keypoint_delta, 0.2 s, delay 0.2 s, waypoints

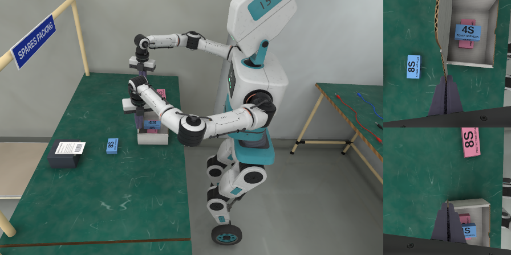R -200 746 1190, -1 100 0, 99 0 -16, 2. L -174 756 872, -7 97 21, 95 0 31, 2. Base. Camera 927, 6 65 76, 100 -10 0

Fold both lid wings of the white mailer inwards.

R517500493501500510503500490 L528500516482500501483500481 B500500500
